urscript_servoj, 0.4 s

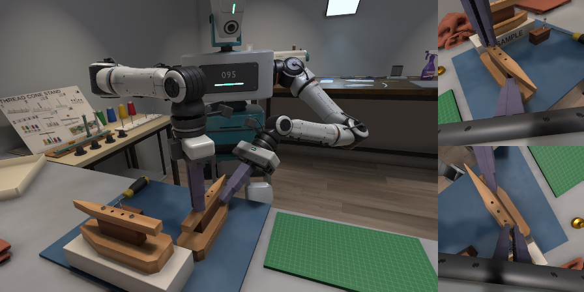R joints 98 19 -95 71 -82 90 -62, 547 -98 108, 0 0 -100, 91 41 0, 8. L joints 41 35 -61 123 -144 56 22, 455 -38 56, 48 -65 -59, -81 -59 -1, 0. Torso joints 299. Camera 982 -40 422, -92 -1 -38, 1 100 -6
servoj([1.7071, 0.3265, -1.6598, 1.2374, -1.4327, 1.5715, -1.0843]) # right
rq_move(239) # right
servoj([0.7177, 0.6027, -1.0686, 2.1521, -2.5155, 0.9794, 0.3885]) # left
rq_move(255) # left
set_torso([0.299])

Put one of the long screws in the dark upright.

servoj([1.7180, 0.3257, -1.6827, 1.2366, -1.4167, 1.5534, -0.1507]) # right
rq_move(255) # right
servoj([0.7185, 0.5963, -1.0823, 2.1300, -2.5057, 0.9952, 0.3832]) # left
